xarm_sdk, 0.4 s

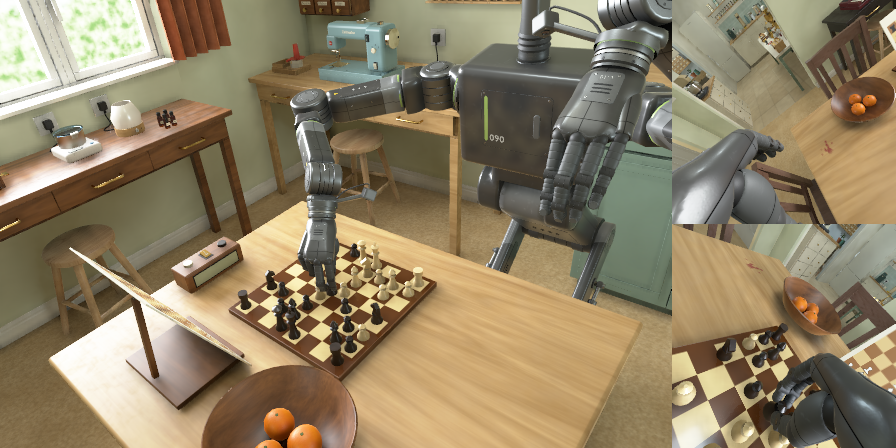R 523 -199 824, -1 0 -100, 87 49 -1, 9, tips 15 36 124, 24 59 125, 6 60 125, -10 42 56, -22 42 51. L 521 261 1179, 0 0 -100, -100 0 0, 96, tips 15 12 123, 21 -106 124, 4 -106 125, -13 -107 122, -28 -104 102. Base. Camera 1093 433 1496, -59 -61 -53, -66 74 -12
right.set_servo_cartesian([522.6, -198.7, 824.0, -179.6, -0.2, 119.2])
right.set_gripper_position(80)
right.move_thumb(14.6, 35.8, 124.0)
right.move_index(23.8, 59.3, 125.3)
right.move_middle(6.3, 60.4, 124.9)
right.move_ring(-10.2, 41.9, 56.2)
right.move_little(-21.9, 41.8, 51.2)
left.set_servo_cartesian([520.5, 261.1, 1179.0, -180.0, -0.1, -90.0])
left.set_gripper_position(850)
left.move_thumb(15.1, 12.0, 123.1)
left.move_index(21.1, -105.7, 124.2)
left.move_middle(4.0, -106.2, 125.3)
left.move_ring(-12.5, -106.9, 121.5)
left.move_little(-28.1, -104.4, 102.2)
base.move(0.0, 0.0, 0.0)

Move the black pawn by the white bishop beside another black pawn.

right.set_servo_cartesian([525.9, -197.7, 794.6, -180.2, 0.0, 120.2])
right.set_gripper_position(0)
right.move_thumb(15.5, 45.5, 121.2)
right.move_index(22.7, 53.7, 123.3)
right.move_middle(6.1, 55.5, 122.8)
right.move_ring(-10.0, 43.2, 55.6)
right.move_little(-21.4, 41.6, 51.4)
left.set_servo_cartesian([519.6, 260.7, 1179.7, -179.9, -0.1, -90.0])
base.move(-0.1, 0.0, 0.0)
